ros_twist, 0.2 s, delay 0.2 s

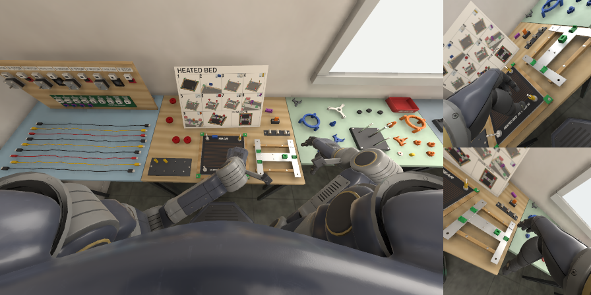R 323 -342 151, 0 0 -100, 100 0 0, 96, tips 15 -12 123, 21 106 124, 4 106 125, -13 107 122, -28 104 102. L 318 -78 88, 1 -2 -100, -96 28 -2, 15, tips 15 -26 125, 15 -68 125, 7 -43 74, -10 -40 66, -22 -39 59. Base. Head 0 63. Camera 95 -2 684, 45 0 -89, 0 -100 0

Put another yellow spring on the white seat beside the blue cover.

right_twist: {linear: {x: -0.001, y: 0.002, z: 0.001}, angular: {x: 0.00, y: 0.00, z: 0.00}}
right_gripper: {position: 0.096}
right_thumb: {thumb_x: 0.000, thumb_y: 0.000, thumb_z: 0.000}
right_index: {index_x: 0.000, index_y: 0.000, index_z: 0.000}
right_middle: {middle_x: 0.000, middle_y: 0.000, middle_z: 0.000}
right_ring: {ring_x: 0.000, ring_y: 0.000, ring_z: 0.000}
right_little: {little_x: 0.000, little_y: 0.000, little_z: 0.000}
left_twist: {linear: {x: 0.026, y: 0.225, z: -0.012}, angular: {x: 0.02, y: 0.00, z: 0.00}}
left_gripper: {position: 0.015}
left_thumb: {thumb_x: 0.000, thumb_y: 0.000, thumb_z: 0.000}
left_index: {index_x: 0.000, index_y: 0.000, index_z: 0.000}
left_middle: {middle_x: 0.000, middle_y: 0.000, middle_z: 0.000}
left_ring: {ring_x: 0.000, ring_y: 0.000, ring_z: 0.000}
left_little: {little_x: 0.000, little_y: 0.000, little_z: 0.000}
cmd_vel: {linear: {x: 0.000, y: 0.000}, angular: {z: 0.00}}
head: {pan: 0.00, tilt: 0.00}
